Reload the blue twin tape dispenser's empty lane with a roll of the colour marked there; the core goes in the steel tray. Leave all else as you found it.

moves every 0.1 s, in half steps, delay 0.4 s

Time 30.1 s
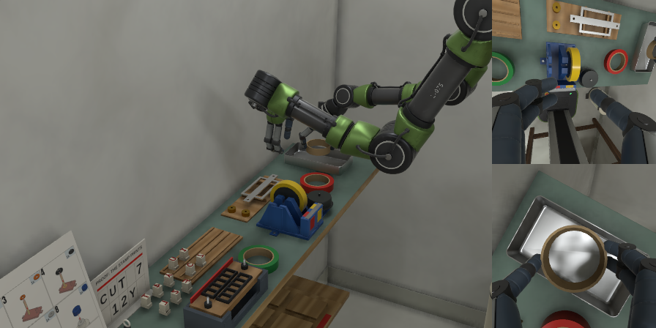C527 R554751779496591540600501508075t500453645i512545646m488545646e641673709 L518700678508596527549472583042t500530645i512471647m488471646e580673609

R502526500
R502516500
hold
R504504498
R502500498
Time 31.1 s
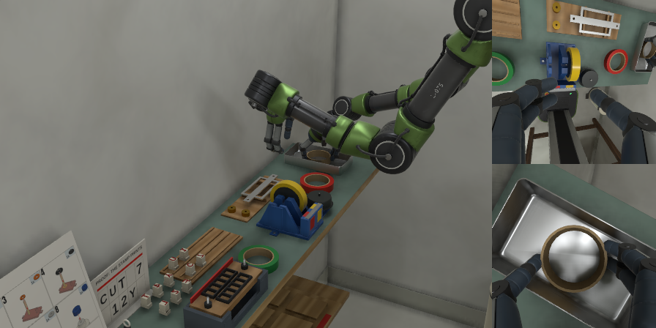C527 R555762779497591540600500508075t500453645i512545646m488545646e636670713 L518700678507596527549472583042t500530645i512471647m488471646e580673609

Rt500501500i500500501m500500501
Rt500498500i500502500m500502500
Rt500497500i500503500m500503500
Rt500496500i500503499m500503499
Rt500493500i500508500m500508500
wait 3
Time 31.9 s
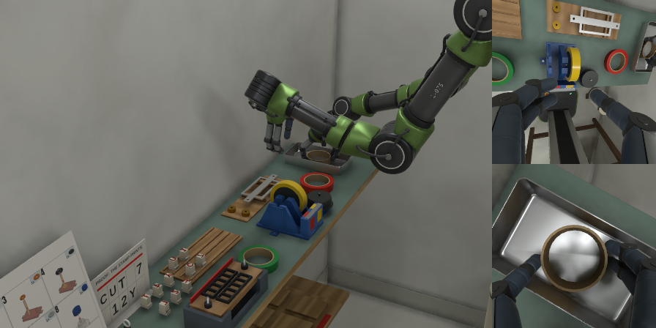C527 R555762779497591540600500508080t500450645i512547647m488547647e636670713 L518700678507596527549472583042t500530645i512471647m488471646e580673610

hold
R502494498
R502486498
R502474498
R502460496500498500500
R501456490500490500500
R501460482500480500500
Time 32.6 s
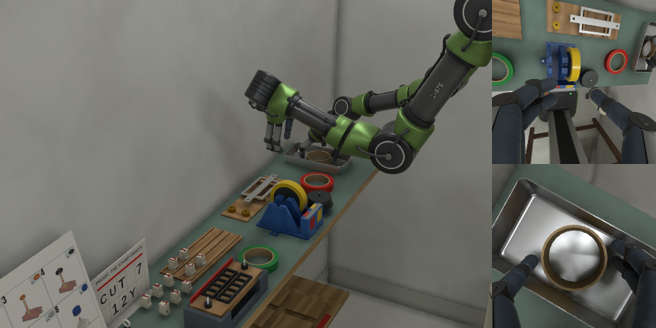C527 R555762779497591540600500508093t500444645i512554647m488554647e636670713 L518700678507596527549472583042t500530645i512471647m488471646e580673609

R500474474500470500500
R500484466500462500500
R499492462498456500500
R497494460498452502500
R497494458500452502500
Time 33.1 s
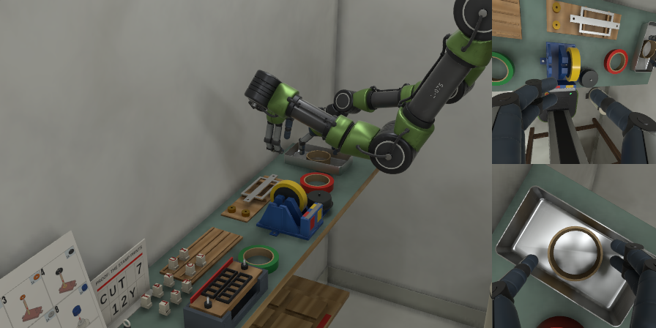C527 R555756778496591540599500511093t500444645i512554647m488554647e640673710 L518700678508596527549472583042t500530645i512471647m488471646e580673609

R497494458500450502500
R495494458500452502500
R497496458498452500500
R497496458498452500500
R497494460500452500500
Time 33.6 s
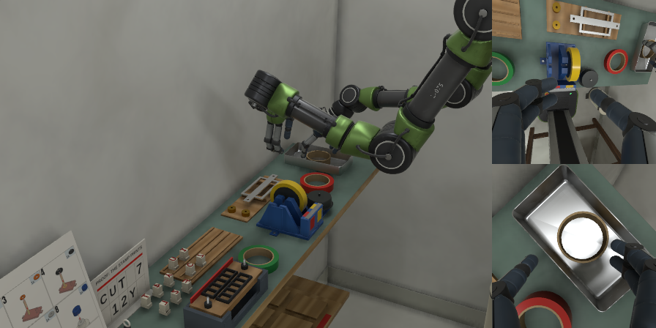C527 R554754771483592537591500542093t500444645i512554647m488554647e645675708 L518700678508596527549472583042t500530645i512471647m488471646e580673610

R497494460500450502500
R497496460500450500500
R497496460498452500500
R497496460498452500500
R497496458498452500500
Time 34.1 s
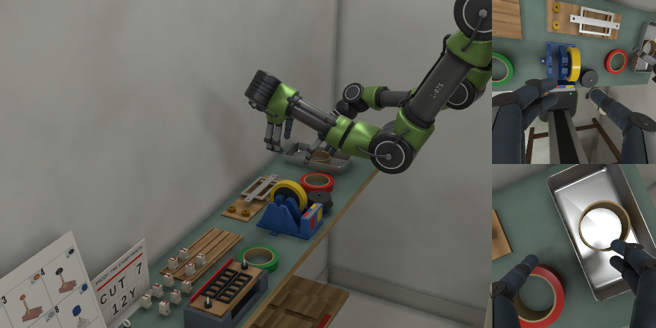C527 R553753763473592530574500567093t500444645i512554647m488554647e646676707 L518700678507596527549472583042t500530645i512471647m488471646e580673610

R495494458500450500500
R495494458500452500500
R497496460500452500500
R497496460498452500500
R495494460500452500500
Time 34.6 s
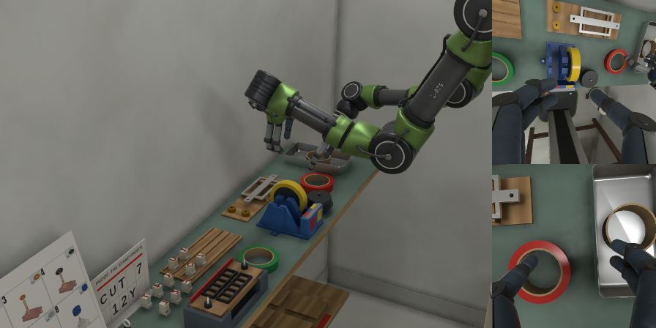C527 R552753754463591517544500590093t500444645i512554647m488554647e645675709 L518700678507596527549472583042t500530645i512471647m488471646e580673610

R497496460500452500500
R497496462500454500500
R496494466498458500500
R498496472498468500500
R499496482500478500500
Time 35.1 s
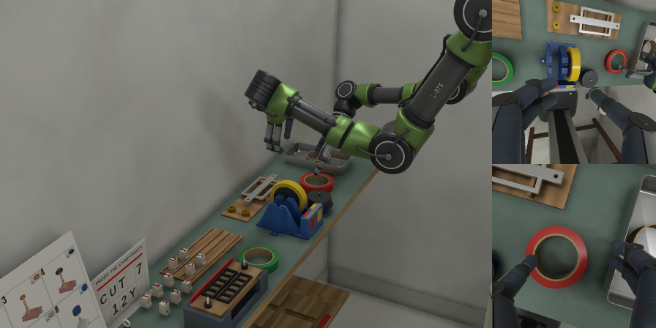C527 R551752746460591505514500599093t500444645i512554647m488554647e641673711 L518700678507596527549472583042t500530645i512471647m488471646e580673610

hold
hold
hold
hold
R502504498t500492500i500509500m500509500
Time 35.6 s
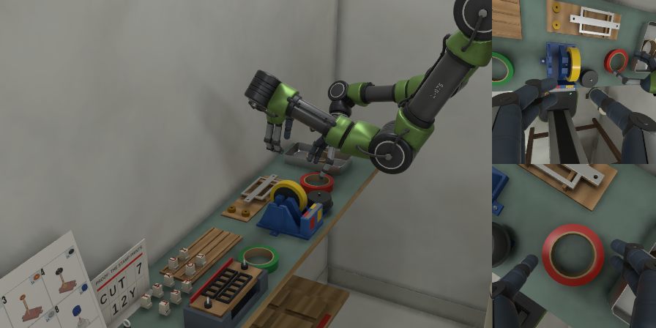C527 R550751739460591493484500599093t500444645i512554647m488554647e636670713 L518700678507596527549472583042t500530645i512471647m488471646e580673610

R502510498t500486500i500515500m500515500
R502522498
R502530498
R504538498
R504542498
R502542498
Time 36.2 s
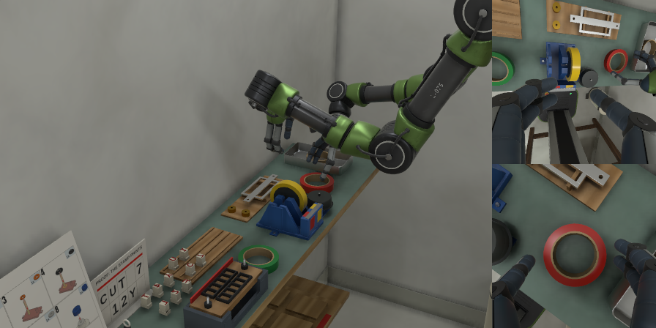C527 R550752738460591492482500598109t500437646i512562647m488562647e635670713 L518700677507596527549472583042t500530645i512471647m488471646e580673609

R502538498
R502528498
R504516498
R504506498
hold
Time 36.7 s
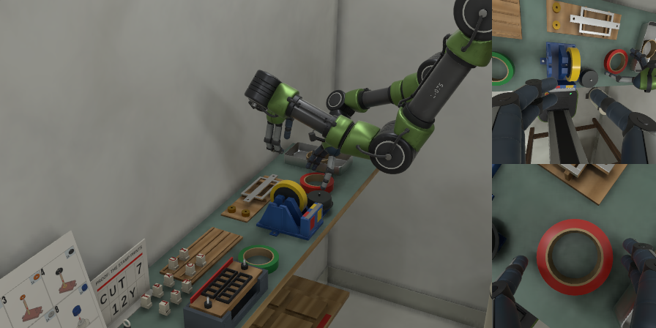C527 R550760738460591492482500598123t500430645i512570647m488570647e631667716 L518700678507596527549472583042t500530645i512471647m488471646e580673610

hold
R502498498
hold
hold
hold
